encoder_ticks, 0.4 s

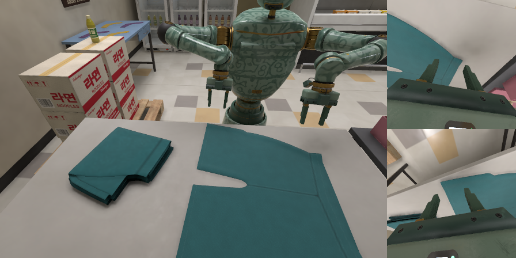R joints 129 59 -118 132 -128 88 -124, 466 -255 906, 30 -5 -95, 15 99 -1, 60. L joints 112 29 -98 96 109 -92 92, 592 114 923, 30 -2 -95, 7 100 0, 59. Torso joints 223. Base. Camera 1211 -300 1387, -76 -7 -65, -8 100 -2
3512,2719,705,3547,586,3055,640,60,3325,2383,932,3143,3290,996,3091,59,223,0,0,2048

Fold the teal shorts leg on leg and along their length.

3453,2701,689,3528,490,3009,720,60,3248,2352,945,3043,3165,1077,3004,59,223,0,0,2048
